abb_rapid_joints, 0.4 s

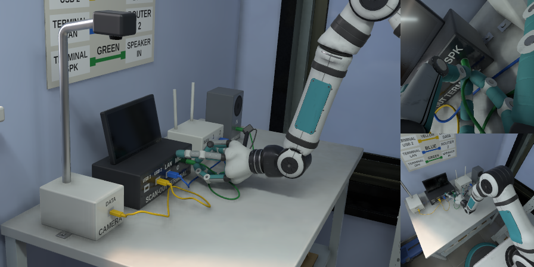R joints -3 49 118 -1 -63 -166, 725 41 898, 97 7 -23, -24 22 -95, 2, tips 0 -6 141, 100 -33 140, 7 8 143, -6 8 142, -89 -29 145. Torso joints 669. Camera 128 1145 1376, 45 -84 -30, -87 -49 5
MoveAbsJ [-3.3,48.6,118.1,-0.7,-63.3,-166.4], vmax, fine, tool0;
g_MoveTo 1.8;
Set_thumb [0.0,-6.1,140.5];
Set_index [99.6,-32.5,140.2];
Set_middle [6.6,8.2,142.9];
Set_ring [-6.3,7.9,142.2];
Set_little [-89.1,-28.7,145.4];
Set_torso [668.9];

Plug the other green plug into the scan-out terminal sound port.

MoveAbsJ [-3.2,48.4,118.6,-0.8,-63.7,-166.3], vmax, fine, tool0;
g_MoveTo 17.1;
Set_thumb [0.0,-20.4,146.8];
Set_index [108.6,-35.5,133.2];
Set_middle [11.7,16.1,146.9];
Set_ring [-11.4,15.9,146.4];
Set_little [-112.0,-36.0,130.0];
